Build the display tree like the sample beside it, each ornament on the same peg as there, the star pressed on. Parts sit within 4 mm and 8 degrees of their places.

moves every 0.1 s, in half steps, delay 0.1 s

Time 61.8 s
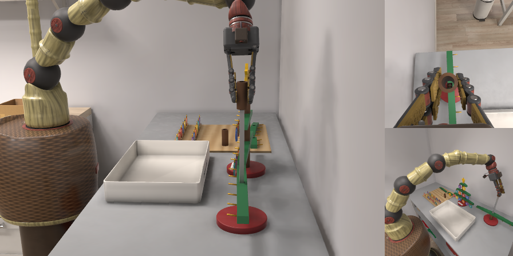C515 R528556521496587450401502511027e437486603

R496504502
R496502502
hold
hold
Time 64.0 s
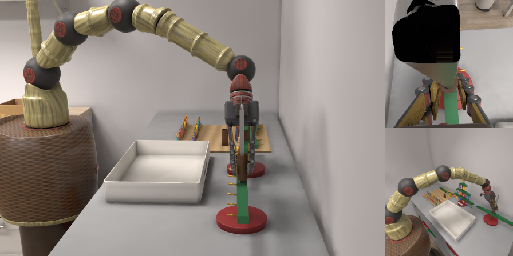C515 R528605521496587450401501511027e444504600

hold
hold
hold
R501496503501498498513
hold
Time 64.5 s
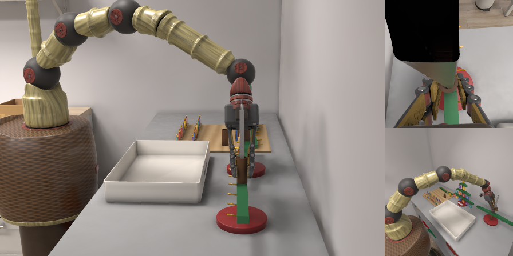C515 R528607521496587450401501511027e445505600

hold
hold
hold
hold
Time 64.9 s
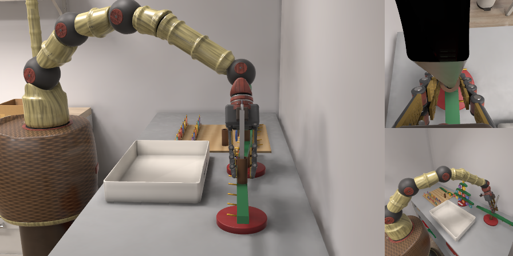C515 R529607521496587450401502510038e445505600

hold
hold
hold
hold
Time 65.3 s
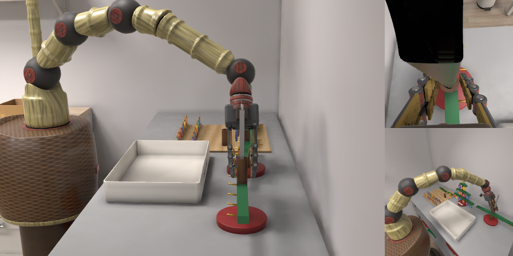C515 R529607521497587451401502510040e445504600

hold
R496494502
hold
R497494501
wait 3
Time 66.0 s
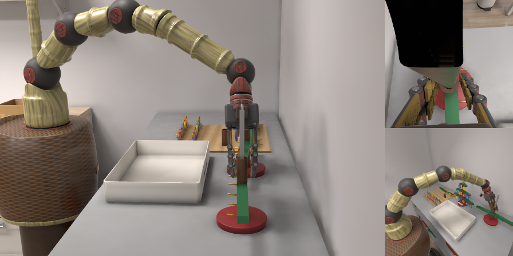C515 R529607521497587451401502510040e444504599

R497486508
R497476515
R500462529
R500454543
R500448558
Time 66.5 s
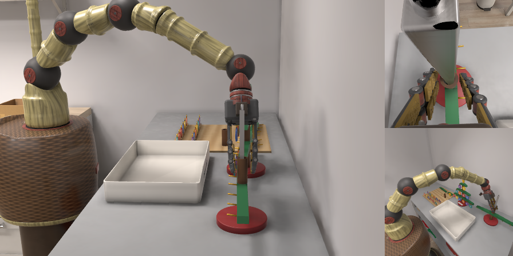C515 R529603523497587450401502510040e444501601

R495446562
R476456554
R452468540
R422480530
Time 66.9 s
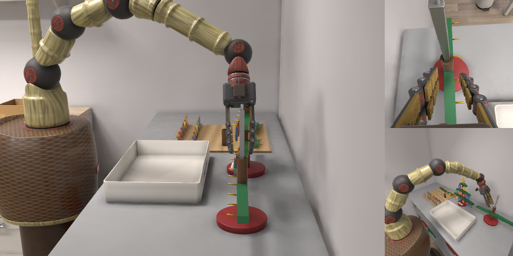C515 R528593535497587450401502510040e440492608

R401484525
R393488530502498501500
R398490540502492504500
R421494558506482506500
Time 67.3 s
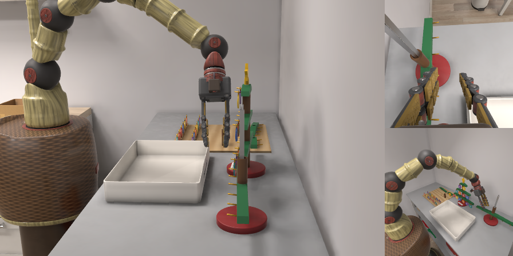C515 R509591541498587450400503509040e426479613

R445498572508474510500
R475502577509470511500
R497506580511466512500
R512506580511464512500
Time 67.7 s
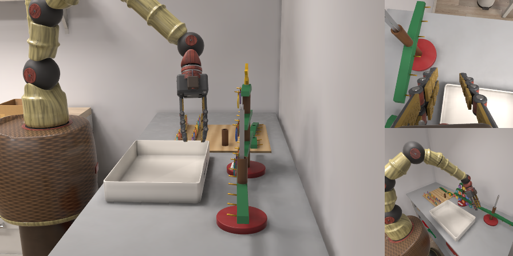C515 R497590554502589454400498492040e415470620

R517504579512464511500
R518504577512464511500
R519504575512464511500
R518506577512464511500
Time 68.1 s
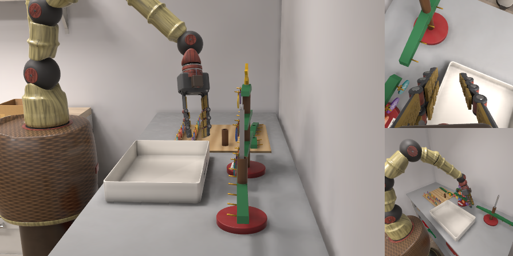C515 R500592571505592462406491466040e414467625

R520506578511464509500
R521504577511464509500
R521504577511464509500
R519506575511464509500
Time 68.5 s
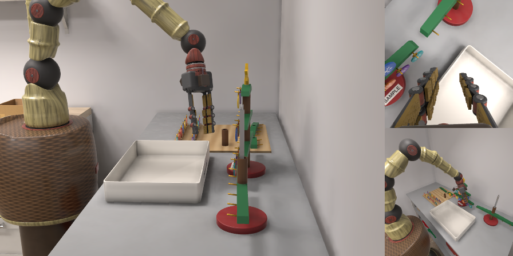C515 R504594587507595470419488442040e416467629

R518506577511464509500
R521504577510462507500
R523504578510462507500
R523506578508464506500
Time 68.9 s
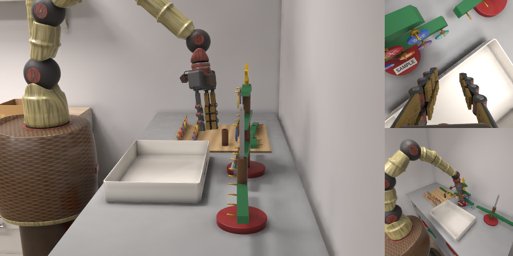C515 R509596603508597479438488422040e418467633

R524506576509464504500
R524506576509462501500
R524506576509462501500
R524506576509462501500
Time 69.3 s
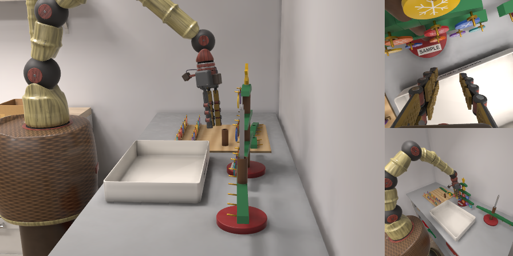C515 R514598619509599486462491408040e421468637

R527504575507462500500
R528504577507462497500
R527506575507462497500
R527506575507462497500
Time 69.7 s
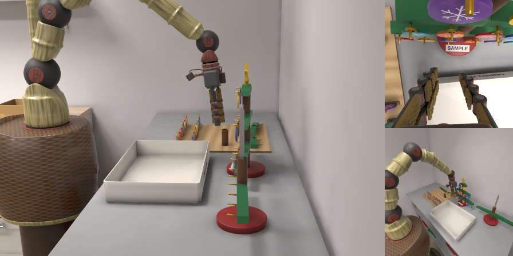C515 R520599635512599494489495401040e425470642

R529504572508464496500
R530504573507464493500
R532504572507462493500
R532504572506462492500
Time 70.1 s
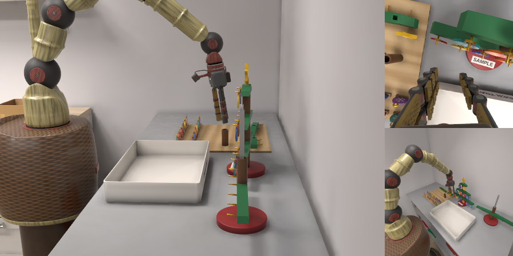C515 R526601651515599502516499401040e428473646

R530506570507464490500
R532504572508464488500
R531504569508464488500
R534502568508464488500
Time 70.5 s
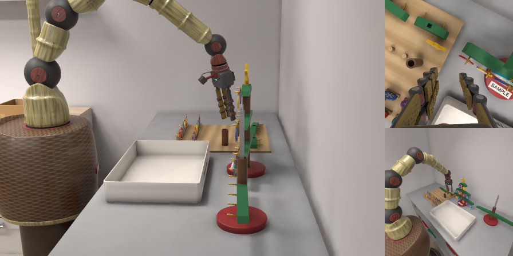C515 R533603667519598510542501409040e432477651

R532504567506464487500
R534504568507464486500
R532504567509464487500
R532502567509464487500
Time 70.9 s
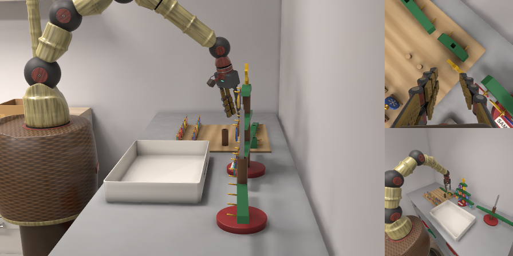C515 R541605682523595520565500424040e436481655

R534502568507464486500
R534504568507464486500
R534506568506464487500
R535506574508464488500
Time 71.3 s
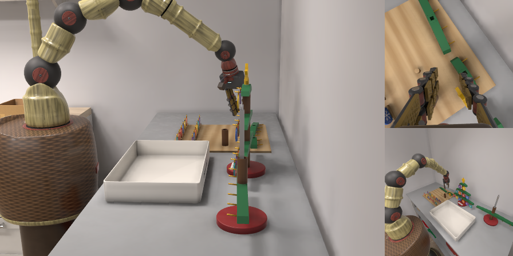C515 R548606697525592531582496443040e441488659

R537508582509466487500
R539514589506468487500
R540518594505472489500
R537520589506480492500
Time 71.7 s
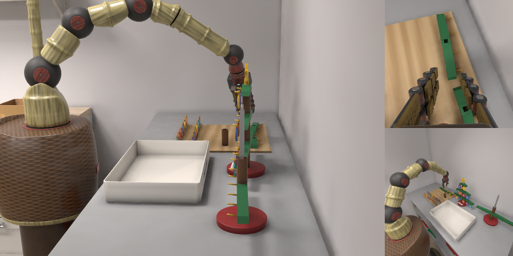C515 R556609715524588541593491465040e448499664

R533520577504488493500
R524516562503494495500
R517512547
R510508528
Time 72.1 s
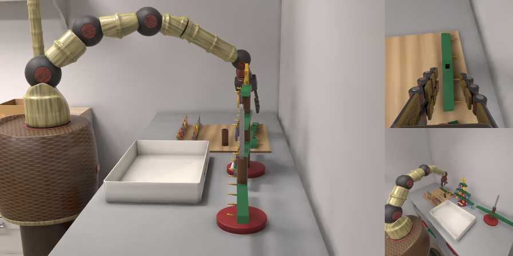C515 R564614732522586545596488476040e455512672

R504504515501500498500
R501498506
hold
hold
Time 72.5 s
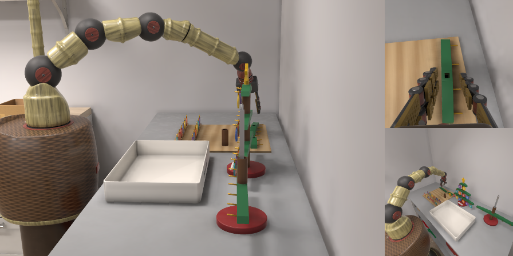C515 R566616737523586545596487476040e456516675

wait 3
R498496496
R497496493
hold
hold
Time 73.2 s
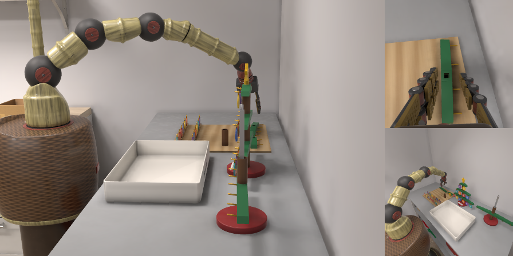C515 R566616737523586546596487476040e456516674

hold
R497504501
R498514503
R499530509502500501500
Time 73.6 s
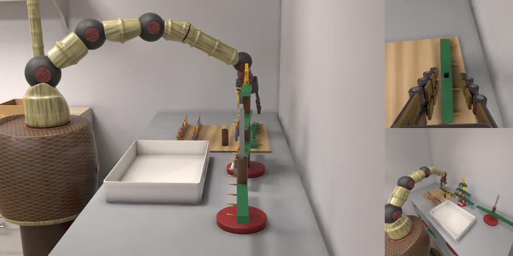C515 R566617737523586546596487476040e456516675

R501542513
R501552513
R502550511
R500540507
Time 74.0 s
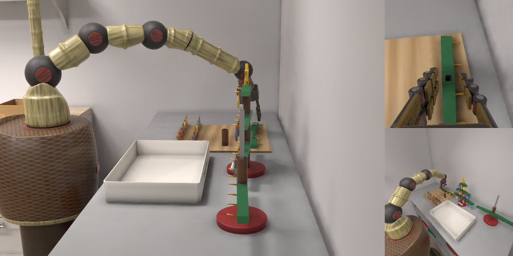C515 R567627740522586546596488476040e458524676

R499530504
R499518502
R498512499
R498502499
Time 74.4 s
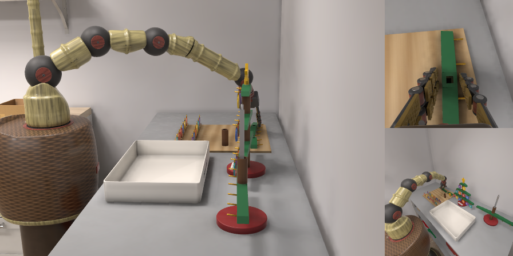C515 R567634741522586546596488476040e460530678

hold
hold
R497496498500500500480
hold
hold
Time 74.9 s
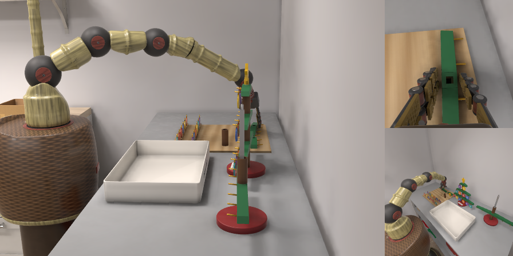C515 R567634741522586546596488476040e460531678

hold
hold
hold
hold
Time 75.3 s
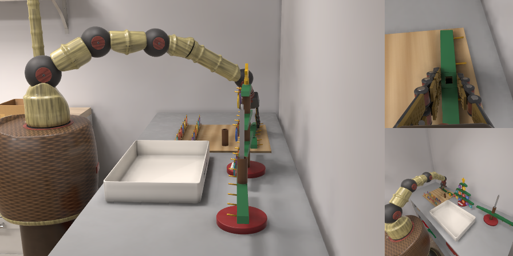C515 R567634741522586546596488476028e460531678

hold
R497496498500500500491
hold
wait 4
R498486496
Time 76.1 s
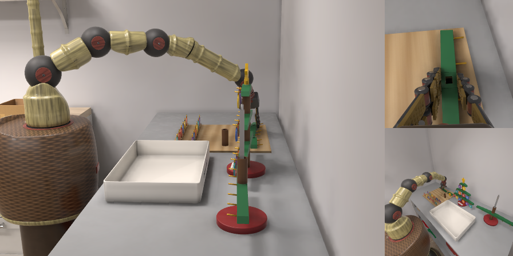C515 R567634741522586546596488476027e460531678

R498474496
R497454498
R497440498
R497418498
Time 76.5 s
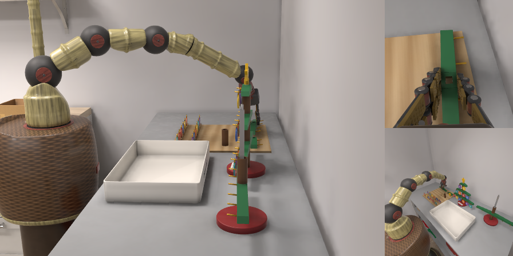C515 R567629741522586546596488476027e460528677

R495406497
R491392492500502500500
R482390483499506502500
R466394468498516503500
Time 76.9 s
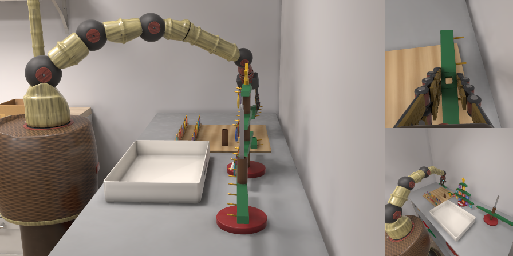C515 R566610740523586546596488475027e456516676

R452408453497524508500
R439428440496530509500
R433448434495534511500
R432464433495536511500
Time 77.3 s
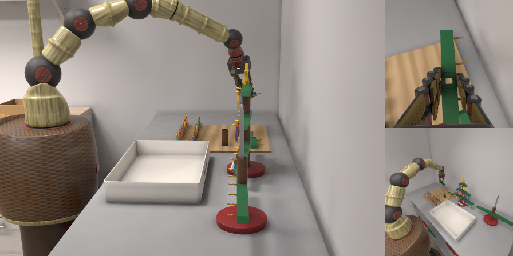C515 R556592730527588539590491458027e445495672

R432470433495536511500
R430472432495536511500
R430470432495538511500
R430470432495538511500
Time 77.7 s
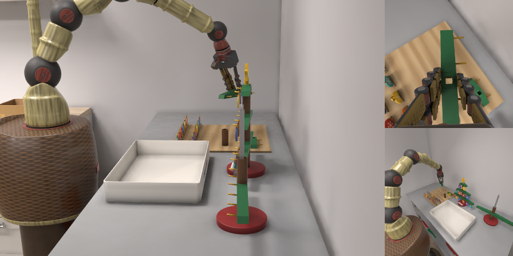C515 R542586717530591529576496435027e432479667

R430470432495536511500
R430472432495536511500
R430472432494536513500
R431470430494538513500
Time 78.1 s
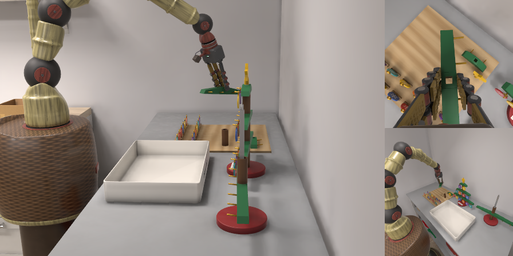C515 R528580703530594519557498418027e419468662

R433470431495538511500
R438470430494538508500
R441472430494536508500
R447472428494536508500
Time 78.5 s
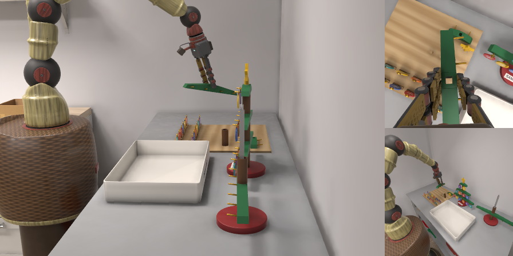C515 R515575688527596508533498405027e407460657

R452472427494538508500
R458472426496538507500
R463474425496538507500
R471474425495538504500
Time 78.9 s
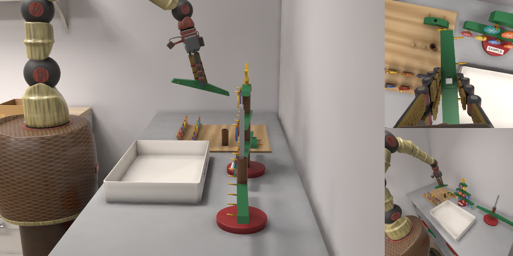C515 R505569674524597498507497400027e398455653

R475474423495540504500
R479474423494540501500
R484474422494538501500
R490476421494538501500
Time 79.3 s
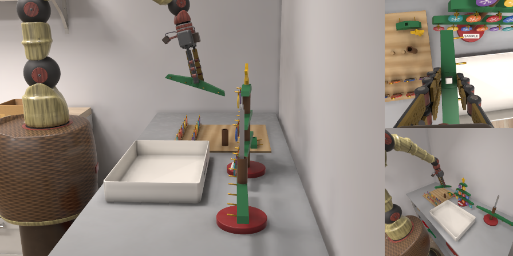C515 R500564658520597489479494403027e392453649

R496478420494538498500
R501478419494538498500
R506478420494538498500
R511478418492538497500
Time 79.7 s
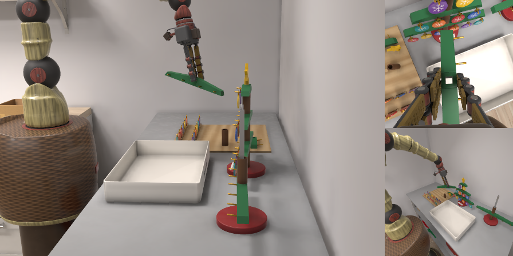C515 R500560642517597481453491412027e391452647

R516480419493538496500
R520480420493538496500
R524478417492538494500
R528480418491536492500
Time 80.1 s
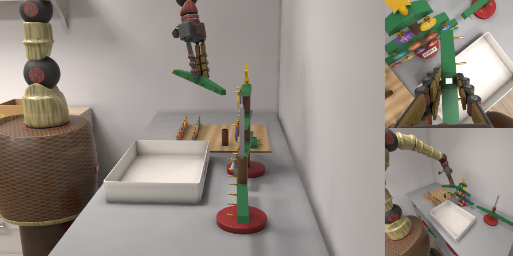C515 R504556625512595473431489429027e395453644

R532480420491536492500
R533482418491536492500
R536482418491536492500
R534482417491536492500
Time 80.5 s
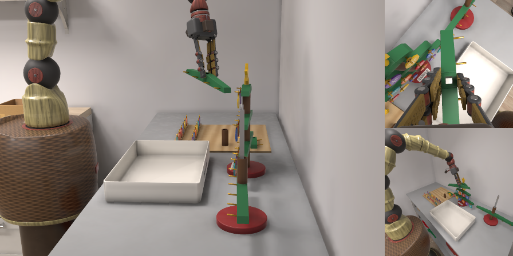C515 R511553608509593464414489450027e403456641

R533480414491536492500
R531482410493536493500
R530482405493536493500
R526486397491534492500
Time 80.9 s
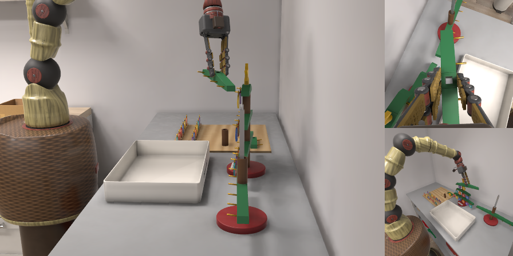C515 R518549590503591458403492476027e413460635

R522488392491532492500
R516490390493528493500
R509492389492526494500
R502496389493520496500
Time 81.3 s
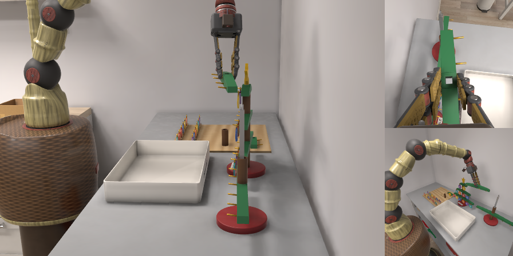C515 R523548567497589454400496499027e423467627

R497500390495516497500
R491502391495512497500
R486504395495508497500
R481506406497504498500
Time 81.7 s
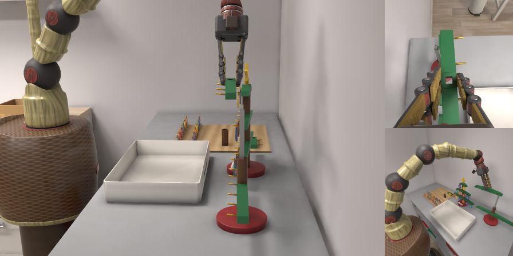C515 R523549543493588452401498511027e429474616

R480506419
R483504436
R487502451
R491500467
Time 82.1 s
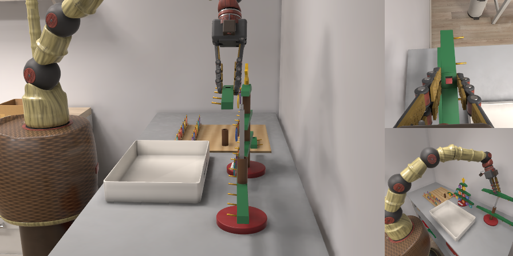C515 R520551526493587452401499512027e430478608

R492500483
R494496494
hold
hold
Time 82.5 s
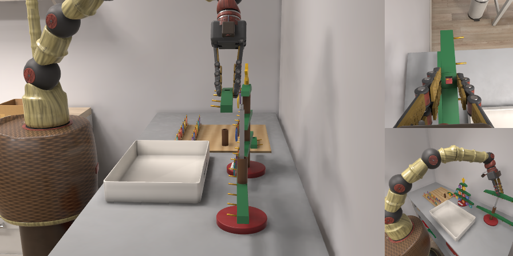C515 R519552522493587452401499511027e431479605

hold
R496496502
hold
R495496504
R496496507
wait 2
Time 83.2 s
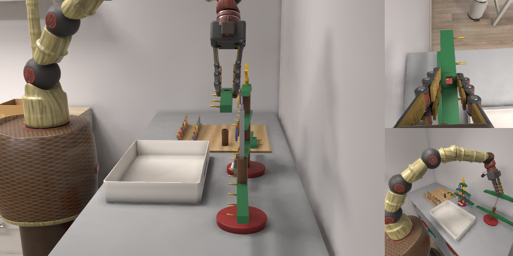C515 R519552523493587452401499511027e430479606

hold
R506496502
R515496503
R529498503
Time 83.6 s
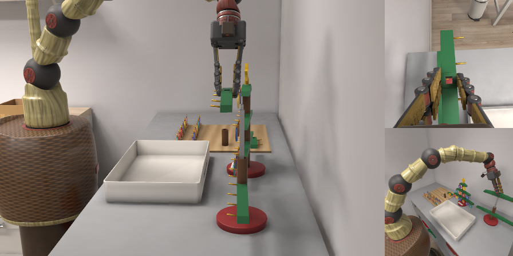C515 R519552523493587452401499511027e431479605

R538500501
R535502502
R525508502
R508510503
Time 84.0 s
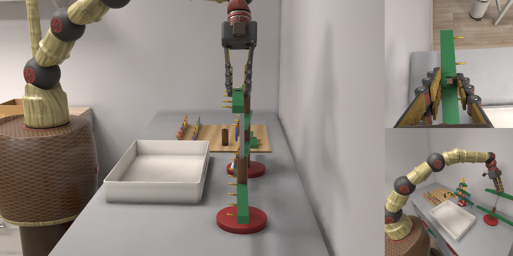C515 R527553523493587452401498512027e437486604

R499512502
R496510502500500500500
R496508502
R498508503
